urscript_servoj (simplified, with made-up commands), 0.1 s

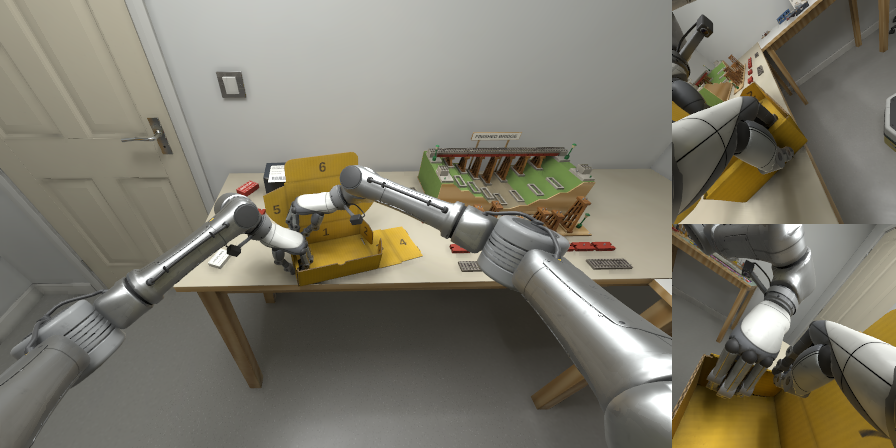R joints 65 26 -58 73 106 -46 -46, 702 89 950, 0 37 -93, 10 92 37, 0, tips 17 42 133, 25 52 135, 7 53 135, -11 55 131. L joints 42 34 -38 94 80 -74 -42, 630 96 883, 0 -6 -100, -2 100 -5, 3, tips 18 -45 132, 23 -66 135, 6 -63 134, -12 -59 130. Torso joints 773. Base. Camera 142 -1 1479, 75 -2 -66, -2 -100 0
right: servoj([1.1282, 0.4535, -1.0092, 1.2759, 1.8576, -0.8006, -0.7952])
right: rq_move(255)
right: set_thumb([0.017, 0.042, 0.133])
right: set_index([0.025, 0.052, 0.135])
right: set_middle([0.007, 0.053, 0.135])
right: set_ring([-0.011, 0.055, 0.131])
left: servoj([0.7398, 0.5996, -0.6649, 1.6472, 1.4003, -1.2872, -0.7282])
left: rq_move(247)
left: set_thumb([0.018, -0.045, 0.132])
left: set_index([0.023, -0.066, 0.135])
left: set_middle([0.006, -0.063, 0.134])
left: set_ring([-0.012, -0.059, 0.130])
set_torso([0.773])
set_base([0.000, 0.000, 0.0000])

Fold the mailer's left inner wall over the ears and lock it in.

right: set_thumb([0.017, 0.044, 0.133])
right: set_index([0.025, 0.055, 0.135])
right: set_middle([0.006, 0.053, 0.135])
right: set_ring([-0.011, 0.055, 0.132])
left: rq_move(255)
left: set_thumb([0.014, -0.073, 0.117])
left: set_index([0.022, -0.044, 0.125])
left: set_middle([0.006, -0.054, 0.129])
left: set_ring([-0.011, -0.056, 0.128])
set_base([0.000, 0.000, -0.0001])
